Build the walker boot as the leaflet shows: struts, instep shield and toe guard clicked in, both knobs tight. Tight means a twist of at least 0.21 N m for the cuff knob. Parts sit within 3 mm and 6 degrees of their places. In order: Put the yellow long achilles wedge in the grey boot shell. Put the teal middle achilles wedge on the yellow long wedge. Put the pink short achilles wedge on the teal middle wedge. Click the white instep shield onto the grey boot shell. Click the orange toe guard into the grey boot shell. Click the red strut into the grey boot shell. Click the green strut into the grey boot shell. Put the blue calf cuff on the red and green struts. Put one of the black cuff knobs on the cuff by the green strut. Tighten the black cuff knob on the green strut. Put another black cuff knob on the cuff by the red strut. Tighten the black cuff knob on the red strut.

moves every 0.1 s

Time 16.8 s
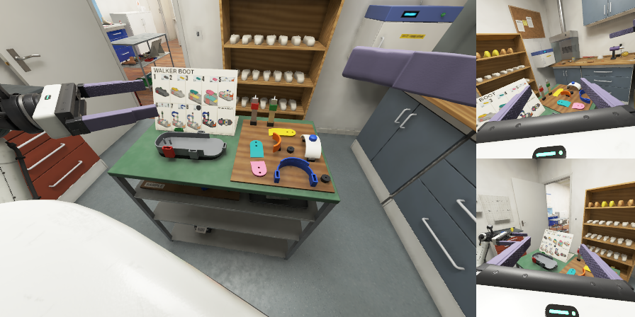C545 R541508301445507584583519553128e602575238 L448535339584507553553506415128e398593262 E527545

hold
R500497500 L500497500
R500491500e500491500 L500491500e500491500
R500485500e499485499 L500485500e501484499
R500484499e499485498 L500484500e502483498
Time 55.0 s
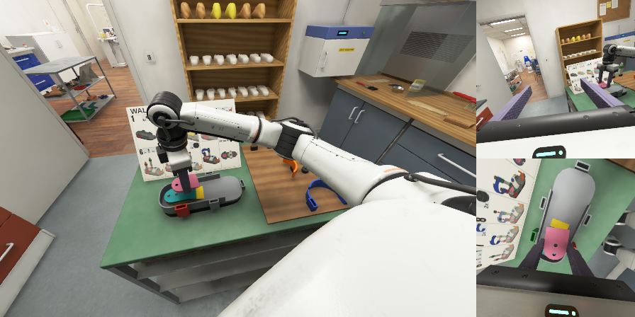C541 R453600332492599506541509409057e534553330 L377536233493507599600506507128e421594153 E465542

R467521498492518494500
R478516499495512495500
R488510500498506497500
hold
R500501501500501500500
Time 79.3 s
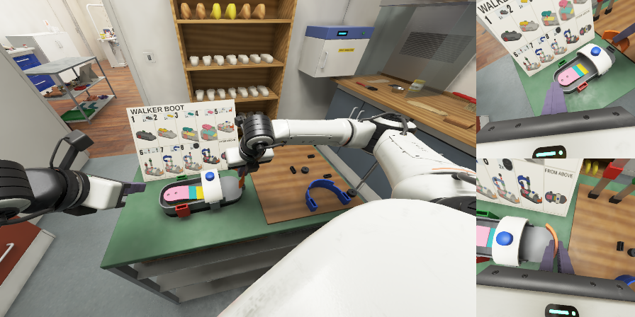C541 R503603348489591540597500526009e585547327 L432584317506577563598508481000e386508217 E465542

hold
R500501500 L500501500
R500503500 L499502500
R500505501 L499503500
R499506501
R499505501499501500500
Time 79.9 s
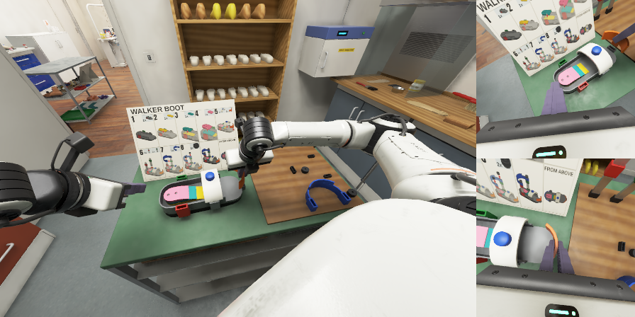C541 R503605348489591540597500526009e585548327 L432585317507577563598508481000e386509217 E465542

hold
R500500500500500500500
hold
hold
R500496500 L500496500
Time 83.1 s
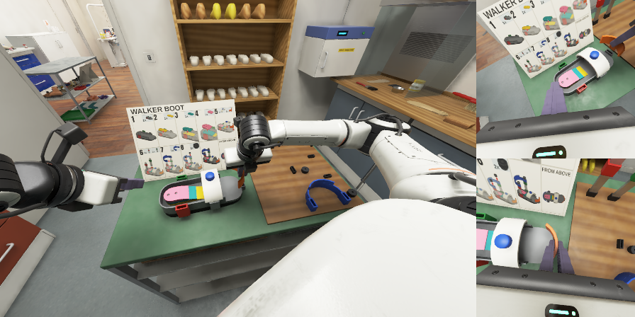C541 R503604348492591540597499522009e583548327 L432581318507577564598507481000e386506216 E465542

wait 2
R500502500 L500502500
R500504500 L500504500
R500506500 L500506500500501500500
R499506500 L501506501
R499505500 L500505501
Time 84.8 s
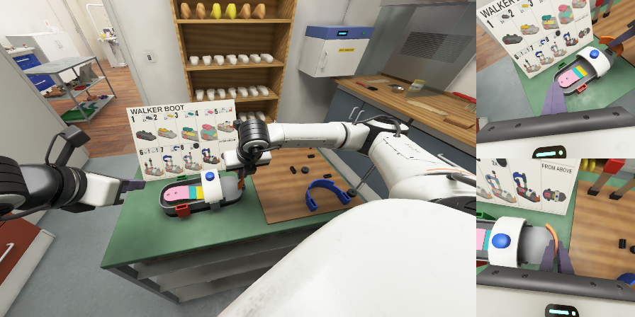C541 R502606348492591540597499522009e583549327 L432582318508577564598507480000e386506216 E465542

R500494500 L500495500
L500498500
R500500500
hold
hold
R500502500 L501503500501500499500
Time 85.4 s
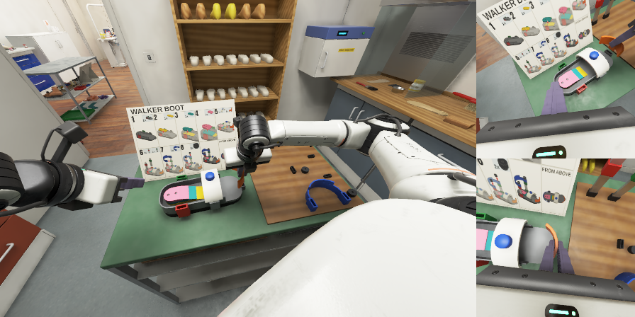C541 R503604348492591540597499522009e583548327 L432580318508577564598507480000e387506216 E465542

R500504500 L501505500
R500505500 L500506500
R500505500500499500500 L500505500
R500506500 L501505501
R500506501 L501505501
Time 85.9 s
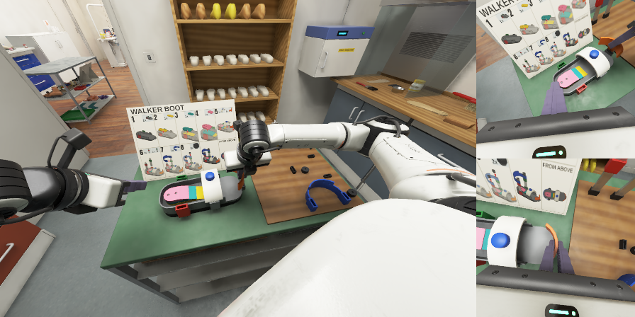C541 R503607348492591540597499523009e583549327 L433583318508576564598506480000e386507217 E465542

R500505501 L500504501
R500505500
L500501500500501500500
hold
L500500500
hold
R500499500 L500499500
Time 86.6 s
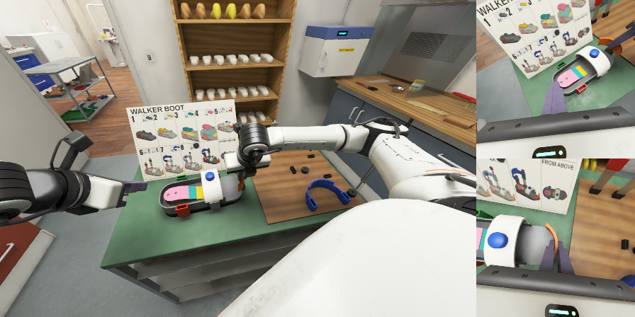C541 R503609349491591540597499523009e583550327 L433584318509576564598506479000e386508217 E465542

R500495500 L500496500
R500490500 L500492500
R500489500 L500490500
R500490500 L500491500
L500495500
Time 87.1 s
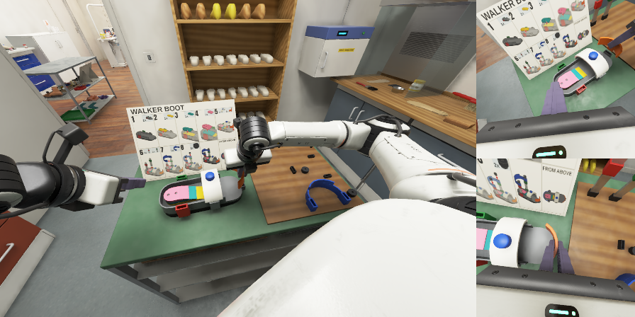C541 R503604349491591540597499523009e583549327 L433581318509576564598506479000e387506216 E465542

hold
R500500500
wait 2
L497500499500499500500
L490499497500498501500
L481497494500496502500
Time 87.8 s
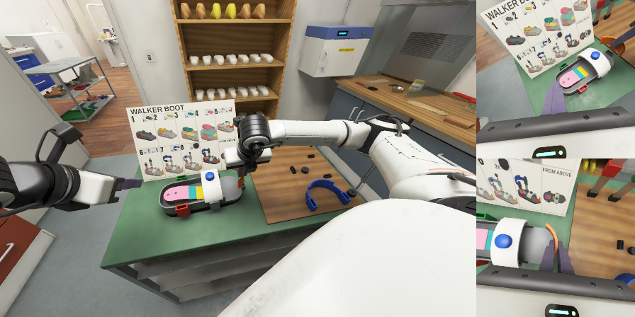C541 R503604349491591540597499523009e583548327 L430580317507576564598507481000e386505215 E465542

L470494491500494503500
L461492487501492504500e496490476
L454490481501490504500e497487470
L449488477501489504500e497488465
L445487472500487504500e498490461
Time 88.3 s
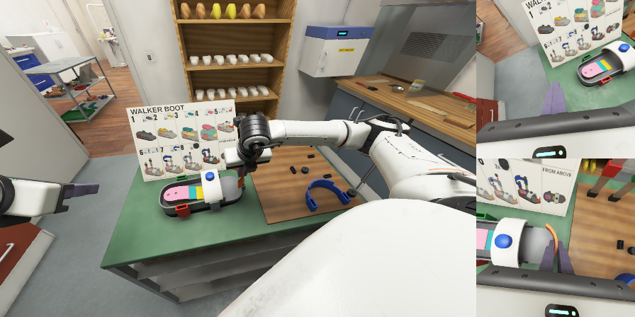C541 R503604349491591540597499523009e583549327 L409575309492575566599514496000e384501200 E465542

L444487466501485503500e500491457
L446487461502484502500e500496453
L450488458502484500500e501502450
L456491456503484498500e503508450
L465495457504485496500e504514451
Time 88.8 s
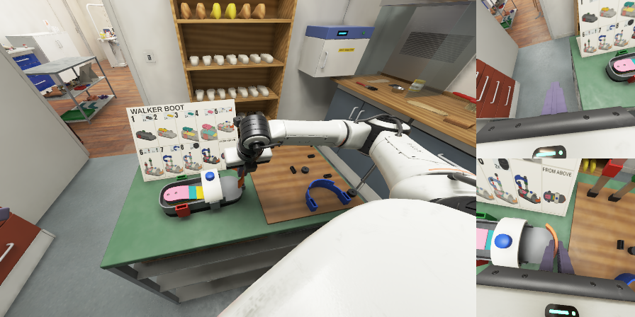C541 R503604349491591539597499523009e583549327 L380568285472572564595513528000e385501174 E465542

L475499460505486494500e505519454
L482503463505488493500e505529457
L485505469504491494500e504537462
L490507476503494494500e503543470
L497509484502498493500e502547479
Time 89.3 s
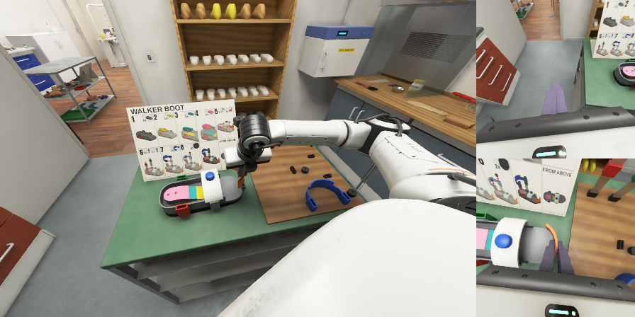C541 R503604349491591540597499523009e583548327 L372570270469570565590499543000e387519151 E465542

L505511492502501493500e501548486
Re500500500 L512511499503504494500e502548494
L518510505503507494500e502547500
L524506511504509495500e502545507
L527507513503510495500e501540512
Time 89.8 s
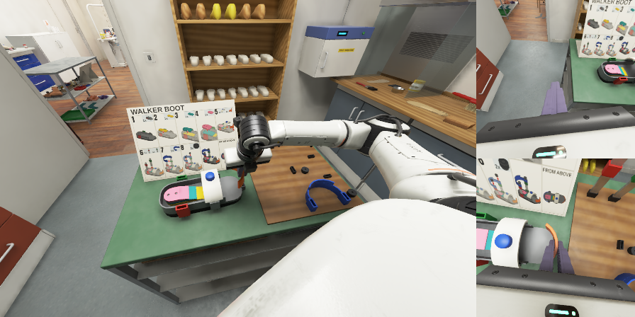C541 R503604349491591540597499523009e583549327 L381576271486568572594485532000e388546149 E465542

L529503516503510496500e500535515
L528500516504510497500e501531517
L526498515504510498500e501525516
L523498513503509498500e500520516
L519498510502507498500e500515514
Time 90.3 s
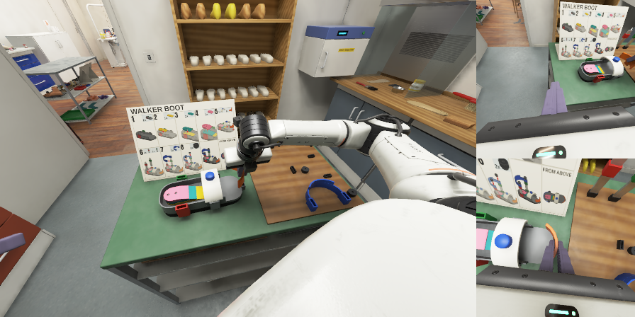C541 R503604349491591540597499523009e583548327 L394575278501564577597480515000e388561157 E465542

L514498507502505499500e501510510
L508498504501503500500
hold
L501500501
hold
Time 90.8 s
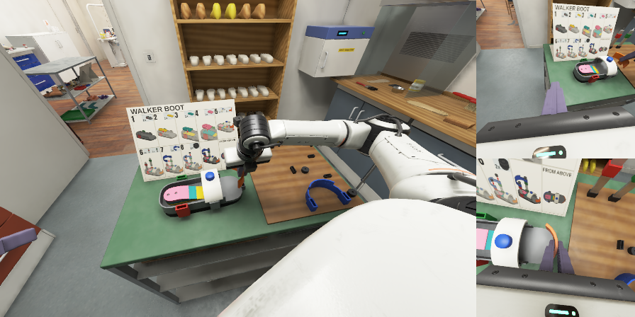C541 R503604349491591540597499523009e583549327 L398575281506563577597479510000e388564160 E465542

hold
L503504504497500501500
L507509509492500503500
R500500500 L516516519486499506500e492516560
L524522528482499508500e496518584
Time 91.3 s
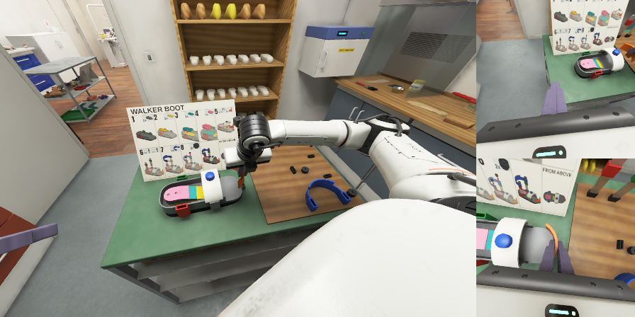C541 R503604349492591540597499523009e583549327 L403580287501574567598486513000e386567174 E465542

L532525538483500508500
L537526544485500507500
L540525547490501505500
R500500500499500501500 L541524548495502502500
L541525548498503500500
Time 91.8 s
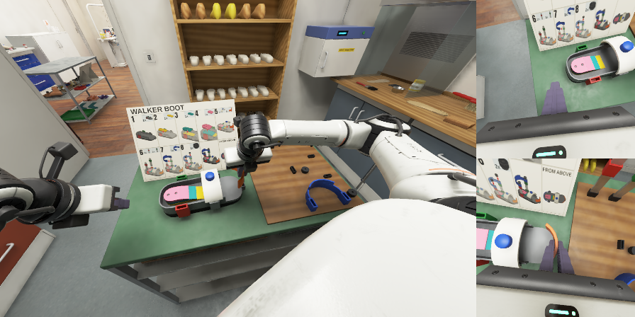C541 R503604349491592539597500523009e583548327 L423594311495586550599498513000e393572217 E465542

R500500500500500500500 L541525548499503499500
L538523544498503500500
L532519538498502500500
L523514528498502500500
L515510518499501500500
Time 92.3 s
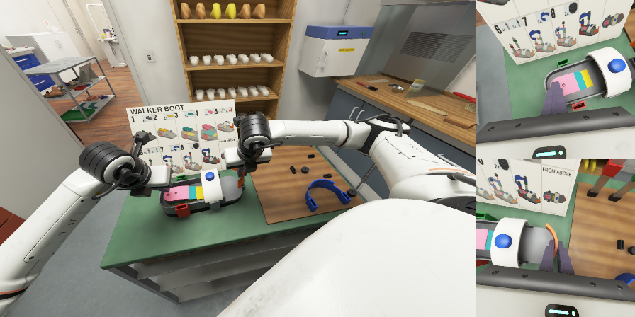C541 R503604349491592539597499523009e583548327 L439603330496589546600500509000e408571238 E465542

L507506509
hold
hold
hold
L500501500
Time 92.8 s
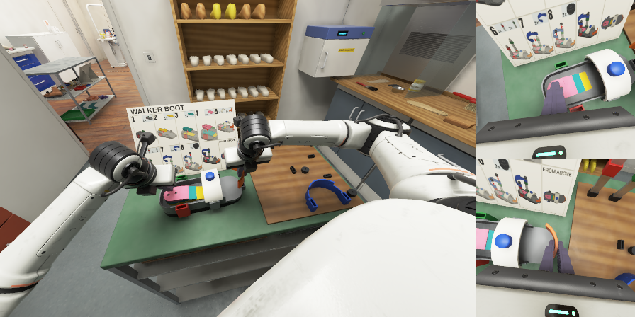C541 R503604349491592539597499523009e583549327 L441605333496589546600500509000e410571240 E465542

R500502500 L500503500499500500500
R500504500 L500505500
R500505500500501500500 L500505500
R500505500 L500506500
R501506500 L500506500
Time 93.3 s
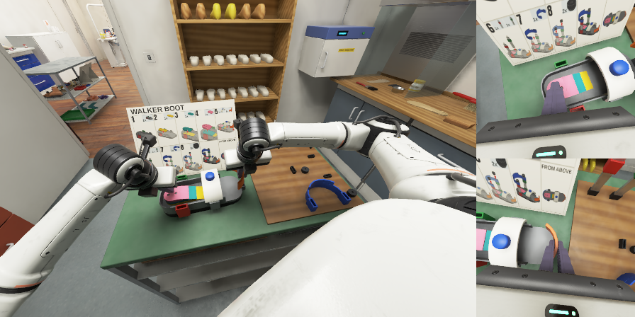C541 R503606349492592539597499522009e583549327 L441607333496589545600500509000e410572239 E465542

R501506500 L500506500
R500505500 L500506500
R500505500 L500506500
R500505500 L500505500
R500505500 L500507500
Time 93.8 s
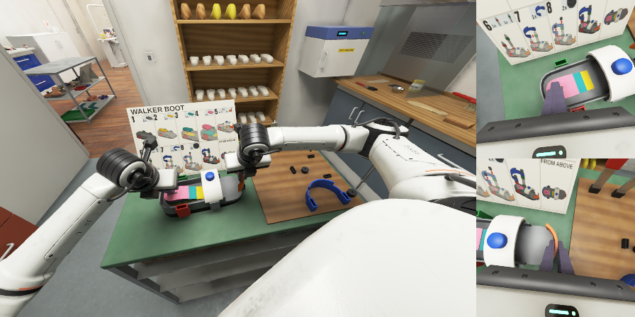C541 R503609349492592539597499522009e583550327 L441609333496589546600500509000e410573239 E465542

R500506500
R500506500
R500506501
R500506501
R500506501
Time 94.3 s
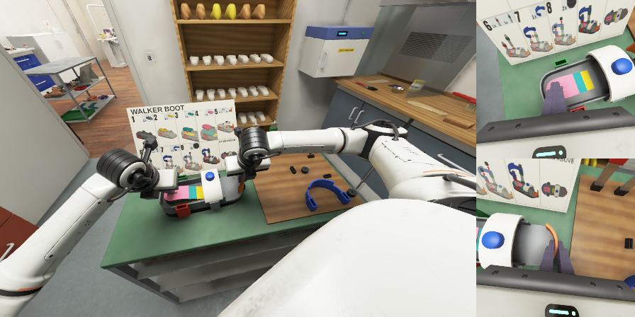C541 R503612349491592539597500522009e583551327 L441609333496589546600500509000e410573239 E465542

R500505500
R500505500
R500506500
R500509501
R500511501
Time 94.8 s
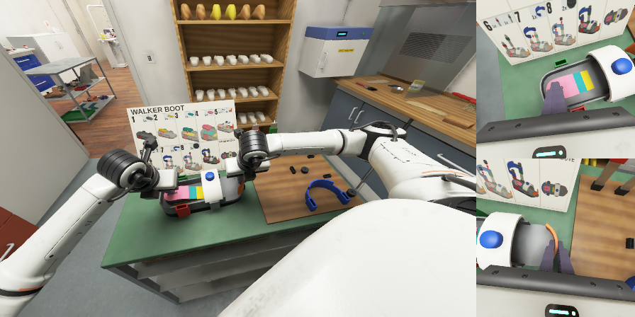C541 R502613349491591540597500522009e583552327 L441609333496589546600500509000e410573239 E465542

R500513501
R500501501 L500501502500500500500
hold
L499501501
hold
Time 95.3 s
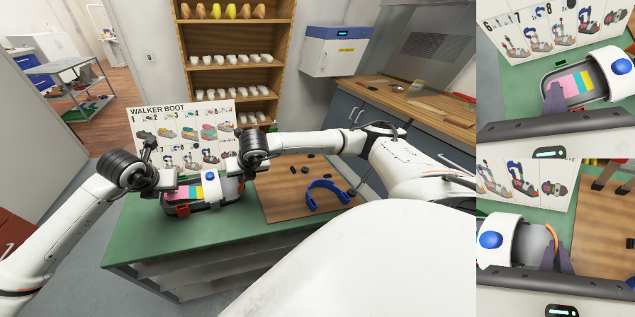C541 R503613349491591539597500522009e583552326 L441609333496588546600500509000e410573239 E465542

hold
hold
R500499500
R500497500
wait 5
R500500500
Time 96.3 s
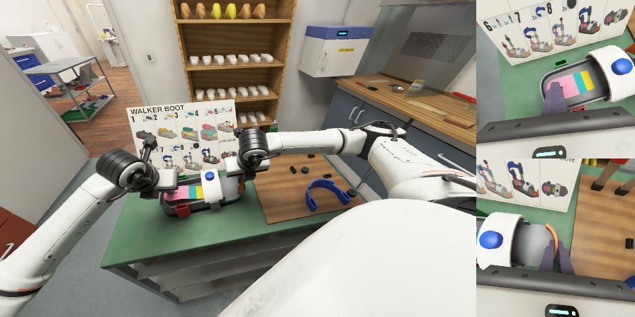C541 R503613349492592539597499522009e583552326 L441609333496589546600500509000e410573239 E465542

hold
hold
hold
R500499500500500500540
R500499500500500500540
R500499500500500500540
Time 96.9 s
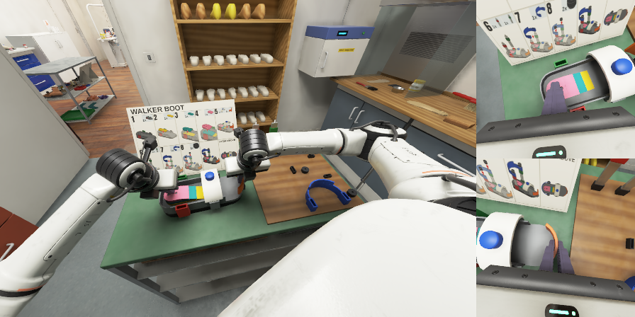C541 R503613349491591540597499522019e583552326 L441609333496589546600500509000e410573239 E465542

R500499500500500500540
R500501499500500500522
R500501500
hold
R500495500 L500496501
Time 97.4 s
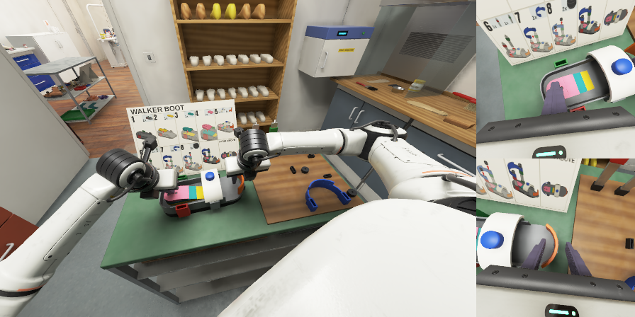C541 R503612349491591540597499522052e583552326 L441609333496589546600500509000e410573239 E465542

R501486499 L500488501
R501473500 L500473500
R500463501 L499461499
R501453504 L495450499
R502445508499500500500 L489442497500500500500
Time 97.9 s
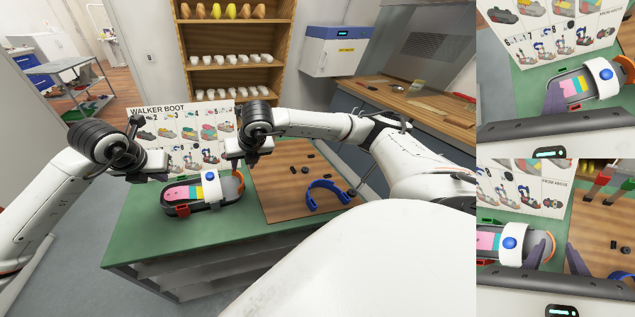C541 R503596349491591540597500522052e583547328 L440593333496588546600500509000e408565242 E465542

R505443518499500501500 L480441493501500501500
R507445527 L470444490e480468497
R510456539500500501500 L461450485501500502500e474466489
R512468550500500501500 L455457480500499503500e469463480
R515483558501500501500 L451467474499499504500e466463471
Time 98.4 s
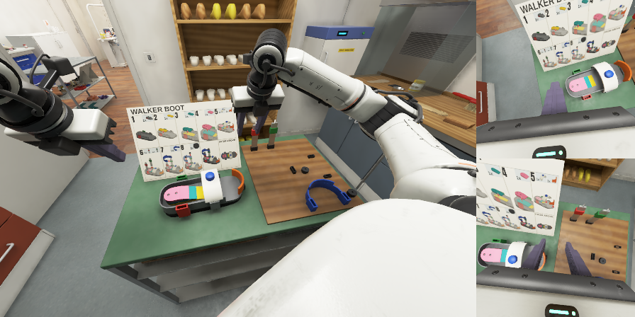C541 R508569370489592538597502523052e583538329 L420562324492587548599504510000e397547239 E465542

R517495561503501500500 L448477468498499505500e468471465
R518504562 L448487461496498505500e471477460
R517510562503501499500 L450495456496498504500e474486456
R515515556e491501503 L455500452497499504500e477499452
R513517548 L460502448498499503500
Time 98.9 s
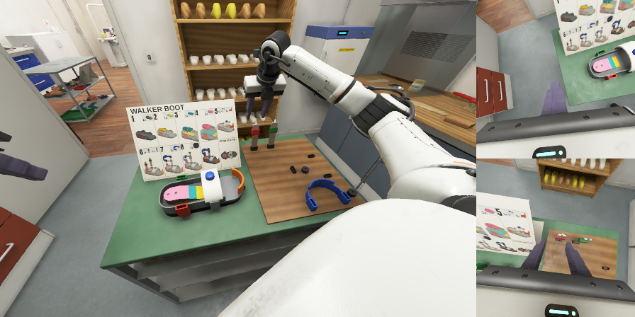C541 R517573401490591540598501522052e580538330 L394557301483588544598513512000e381538215 E465542

R510514536 L466503445501500501500
R507512524501501499500 L471507443505500500500
R503507512 L478508447508501498500
R501503504 L485508453511502497500
R501502501 L490507458512502496500
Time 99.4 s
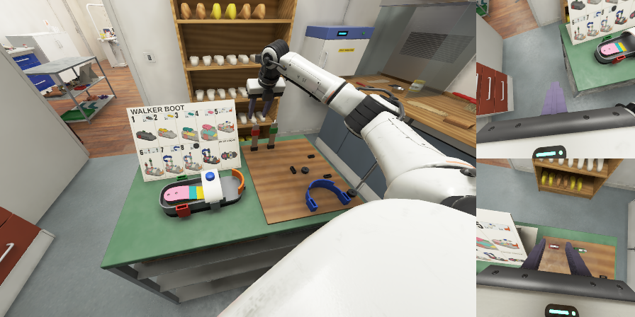C541 R519577410491591541598501521052e576538332 L382561275485583554599510512000e378541174 E465542

L494506464513502496500
L496505469513502497500
L498504472513502497500e544455435
L498502478512502497500e540465454
L497501484510501497500e531476471
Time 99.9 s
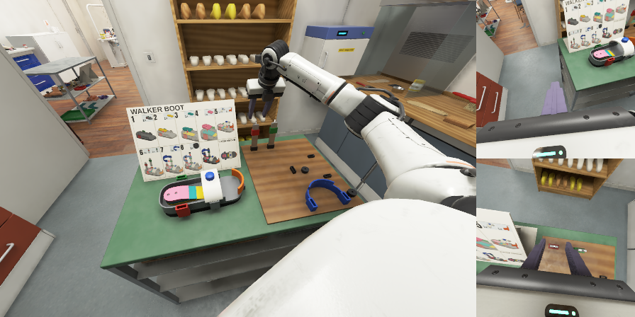C541 R519577410491591541598500521052e576538332 L380563258492567574600501509000e398522135 E465542

L498502491505500498500e516488487
hold
hold
L499500500500500500500
hold
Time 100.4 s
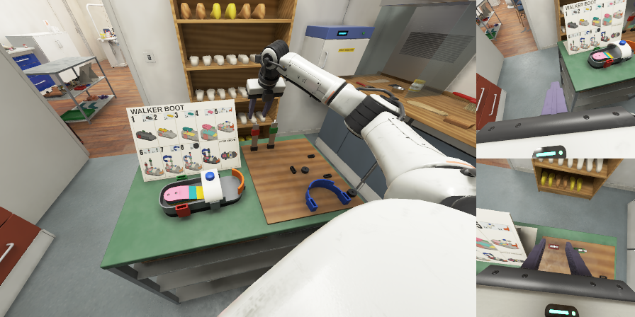C541 R519577410491591541598500521052e576538331 L380564256493565576600500509000e402519132 E465542

L500500500
R500501500
R500507500
R500516500
R499528500
R499536500
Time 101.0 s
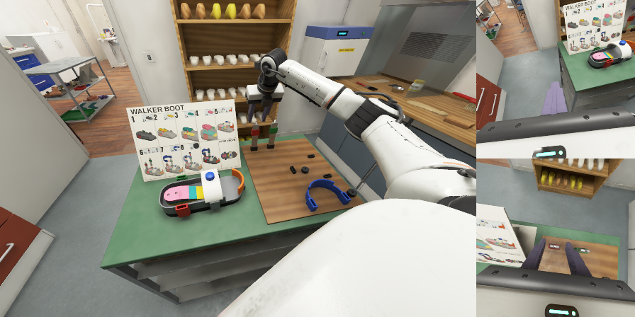C541 R519582410491591541598500521052e577541331 L380564256493565576600500509000e402519132 E465542

R500536501501500500500
R500531500
R499523500
R500516500
R500508500
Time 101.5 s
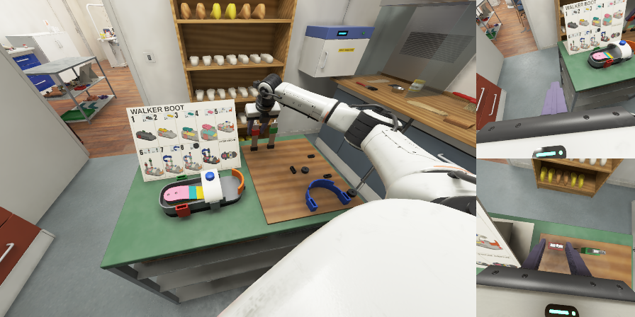C541 R519598410491590542598500521052e578546330 L380564256493565576600500509000e402519132 E465542

hold
hold
R500500500500500500460
R500500500500501500460
R500500500500501500460
hold
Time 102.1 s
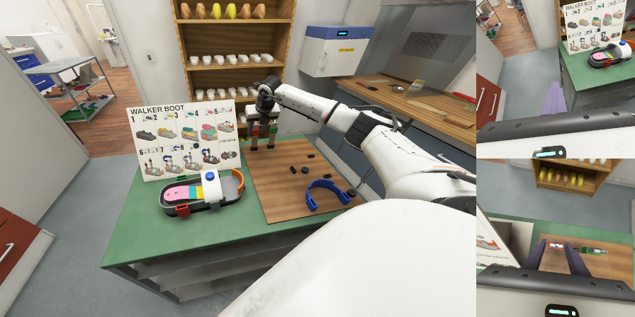C541 R519599410492590542598500520040e578546330 L380564256493565576600500509000e402519132 E465542

hold
R500500500500500500490
R500499500500499500490
R501492500500499500490
R501481500
R501468499
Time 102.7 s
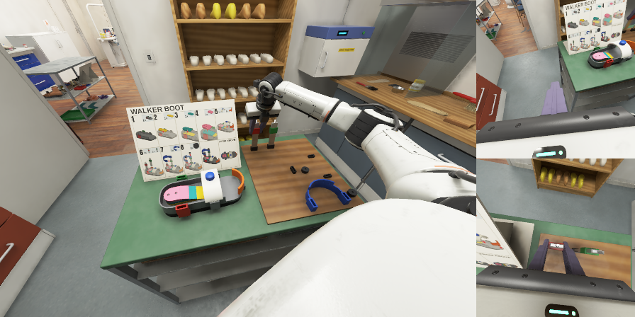C541 R519596410491590542598500521035e578545330 L380564256493565576600500509000e402519132 E465542

R500458498
R496448494
R491443488500500501500
R484443480501499501500
R479446472501499501500
